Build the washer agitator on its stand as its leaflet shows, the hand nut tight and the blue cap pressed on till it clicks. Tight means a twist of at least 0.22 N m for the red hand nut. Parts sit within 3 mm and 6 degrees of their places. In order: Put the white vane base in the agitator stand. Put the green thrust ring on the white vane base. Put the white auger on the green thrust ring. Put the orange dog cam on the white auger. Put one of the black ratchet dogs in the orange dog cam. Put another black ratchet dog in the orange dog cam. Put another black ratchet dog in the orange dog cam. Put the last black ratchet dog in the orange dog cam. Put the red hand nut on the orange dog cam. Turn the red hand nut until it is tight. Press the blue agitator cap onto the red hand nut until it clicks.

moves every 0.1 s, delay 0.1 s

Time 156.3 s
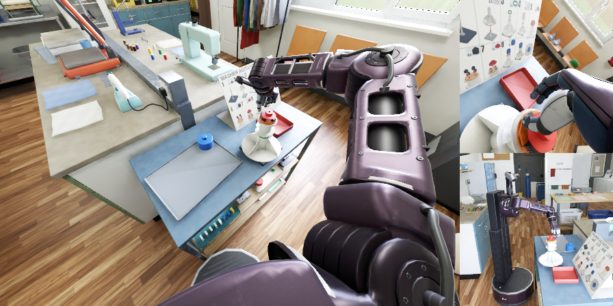C552 R530598388497600502555500584030t513520604i520562605m506562605r492534555l482533550e563536319 E478551

R439537512504474507500
R435533500503472508500
R433528492502472508500
R432525488502472508500
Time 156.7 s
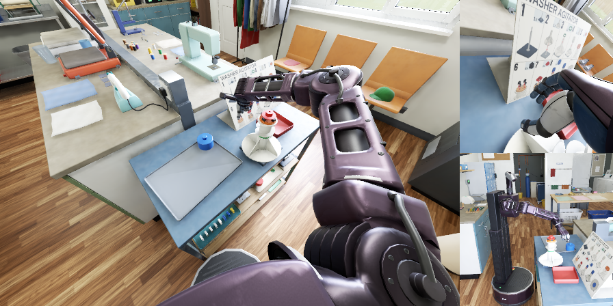C552 R506614394488599502522501597035t513516604i520563606m506563606r492534556l482533550e552546325 E478551

R433526486501472508500
R434528486500473507500
R445528488500479506500e465524502
R461526490500487504500
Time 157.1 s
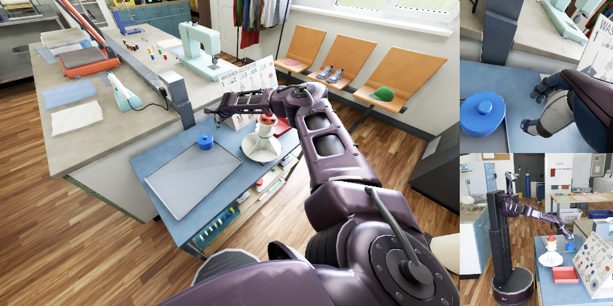C552 R480624390479598496485501599035t513516604i520563606m506563606r492534556l482533550e540556327 E478551

R478519494500493503500
R491509496
R498502498
hold
